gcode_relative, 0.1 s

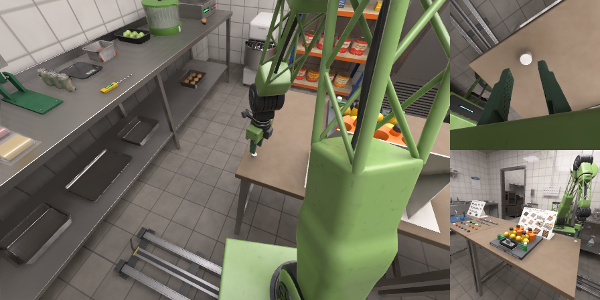R 513 147 53, -1 0 -100, 86 -50 -1, 39. Base. Camera 16 205 622, 64 9 -77, 13 -99 0

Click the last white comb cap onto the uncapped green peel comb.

G91 G1 X1.0 Y0.2 Z-7.0
